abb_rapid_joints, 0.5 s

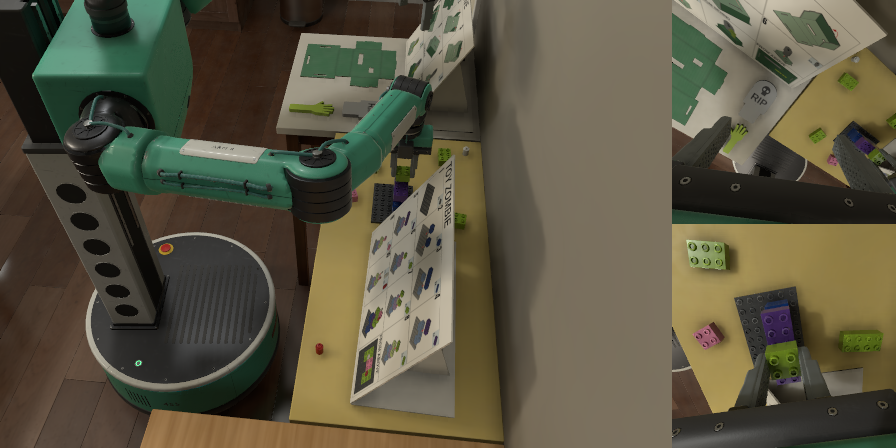R joints 97 20 -104 86 -84 79 -19, 633 -48 114, 1 0 -100, 99 -10 1, 31. L joints 113 39 -100 79 -73 99 -120, 665 272 325, -1 0 -100, 35 -94 0, 110. Torso joints 550. Camera 486 -1036 1061, 0 66 -75, 100 0 0
T_ROB_R: MoveAbsJ [97.0,20.0,-103.7,86.0,-83.6,78.8,-19.3], vmax, fine, tool0;
T_ROB_R: g_MoveTo 30.6;
T_ROB_L: MoveAbsJ [113.4,39.5,-99.6,79.3,-73.1,98.6,-119.9], vmax, fine, tool0;
T_ROB_L: g_MoveTo 110.0;
Set_torso [550.1];

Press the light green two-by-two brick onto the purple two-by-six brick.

T_ROB_R: MoveAbsJ [96.1,20.1,-103.8,85.6,-83.6,78.3,-19.3], vmax, fine, tool0;
T_ROB_R: g_MoveTo 0.4;
